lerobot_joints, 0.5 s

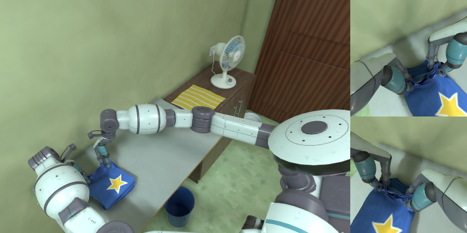R joints 115 1 -69 52 73 -85 62, 881 210 81, -47 35 -81, 85 -6 -52, 0, tips 20 45 154, 31 66 154, 5 66 154. L joints 127 37 -95 50 109 -82 7, 903 317 76, -56 -17 -81, -82 23 52, 0, tips 21 -45 154, 30 -63 155, 6 -61 155. Torso joints 326. Camera 267 518 970, 40 -61 -69, -84 -54 0
{"right_j1.pos": 115.4, "right_j2.pos": 0.5, "right_j3.pos": -68.6, "right_j4.pos": 52.3, "right_j5.pos": 73.3, "right_j6.pos": -85.3, "right_j7.pos": 62.4, "right_grip.pos": 0, "right_thumb_x.pos": 19.6, "right_thumb_y.pos": 45.2, "right_thumb_z.pos": 153.8, "right_index_x.pos": 30.5, "right_index_y.pos": 65.7, "right_index_z.pos": 154.4, "right_middle_x.pos": 5.2, "right_middle_y.pos": 65.9, "right_middle_z.pos": 154.0, "left_j1.pos": 126.7, "left_j2.pos": 36.7, "left_j3.pos": -94.9, "left_j4.pos": 50.3, "left_j5.pos": 108.5, "left_j6.pos": -82.4, "left_j7.pos": 7.1, "left_grip.pos": 0, "left_thumb_x.pos": 20.7, "left_thumb_y.pos": -44.9, "left_thumb_z.pos": 154.3, "left_index_x.pos": 30.1, "left_index_y.pos": -62.8, "left_index_z.pos": 155.0, "left_middle_x.pos": 5.5, "left_middle_y.pos": -61.4, "left_middle_z.pos": 154.8, "t1.pos": 326.1}

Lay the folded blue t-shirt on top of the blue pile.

{"right_j1.pos": 115.3, "right_j2.pos": 0.3, "right_j3.pos": -68.7, "right_j4.pos": 51.6, "right_j5.pos": 73.2, "right_j6.pos": -84.9, "right_j7.pos": 62.0, "right_grip.pos": 0, "right_thumb_x.pos": 25.1, "right_thumb_y.pos": 80.1, "right_thumb_z.pos": 139.0, "right_index_x.pos": 28.9, "right_index_y.pos": 46.6, "right_index_z.pos": 145.8, "right_middle_x.pos": 6.4, "right_middle_y.pos": 55.1, "right_middle_z.pos": 148.8, "left_j1.pos": 126.9, "left_j2.pos": 36.0, "left_j3.pos": -96.5, "left_j4.pos": 49.1, "left_j5.pos": 109.7, "left_j6.pos": -81.8, "left_j7.pos": 6.6, "left_grip.pos": 0, "left_thumb_x.pos": 25.6, "left_thumb_y.pos": -81.8, "left_thumb_z.pos": 138.9, "left_index_x.pos": 28.2, "left_index_y.pos": -39.2, "left_index_z.pos": 144.7, "left_middle_x.pos": 6.4, "left_middle_y.pos": -50.5, "left_middle_z.pos": 148.9, "t1.pos": 325.7}
